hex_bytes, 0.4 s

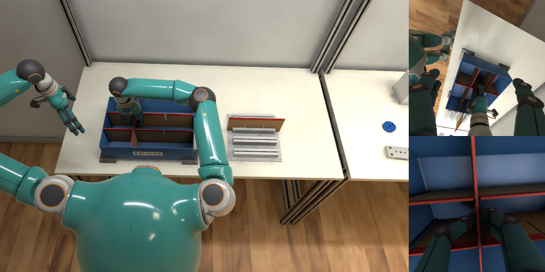R -245 1062 689, 8 100 1, 100 -8 -1, 0, tips 0 -7 145, 12 7 146, -12 7 146. L -420 890 612, 20 98 7, -34 0 94, 126, tips 0 75 145, 12 -74 147, -12 -74 147. Base. Camera 1150, 3 86 51, 100 -4 0

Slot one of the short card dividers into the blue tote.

80581C6BD800800800E5E80072F8288008C88278008C1820800800800800800800000800800800800800800800800800800800800
